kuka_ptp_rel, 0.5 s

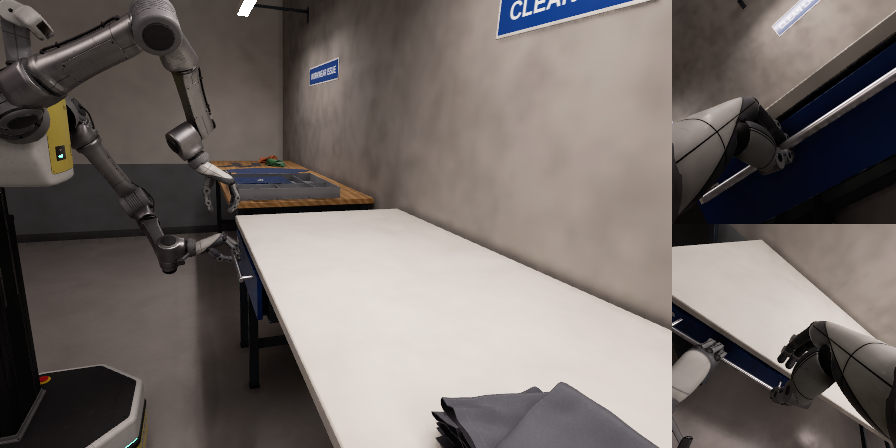R joints 116 43 -125 115 -120 46 -69, 561 -108 953, -5 0 -100, 100 0 -5, 40, tips 14 23 134, 25 79 135, 7 78 136, -12 79 131. L joints 28 20 -77 75 -62 -70 116, 620 19 739, 77 0 -64, -64 0 -77, 0, tips 17 -42 133, 22 -52 133, 6 -50 132, -12 -55 129. Torso joints 731. Base. Camera 484 -1405 1227, 33 91 -24, 94 -33 3

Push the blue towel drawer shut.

R: PTP_REL {A1 0.04, A2 0.02, A3 0.03, A4 0.12, A5 -0.05, A6 0.08, A7 0.10}
R: GRIP(40.1)
L: PTP_REL {A1 0.92, A2 -0.40, A3 0.54, A4 -1.72, A5 0.35, A6 1.19, A7 0.68}
L: GRIP(0.5)
